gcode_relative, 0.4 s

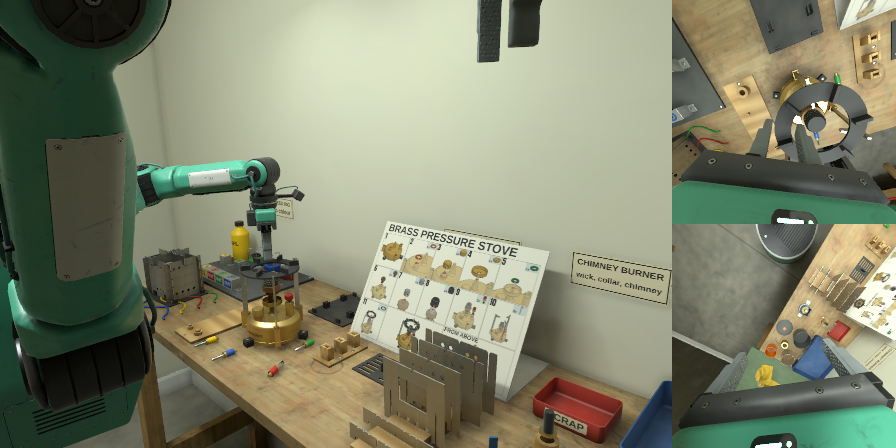R 402 -532 602, 0 0 -100, 65 76 0, 110. L 538 252 200, -1 -1 -100, -38 -93 1, 34. Base. Camera 36 -802 548, 55 80 -23, 82 -57 -4

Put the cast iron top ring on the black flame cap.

T1 G91 G1 X0.1 Y-0.3 Z-0.1
T2 G91 G1 X-19.8 Y25.7 Z52.0
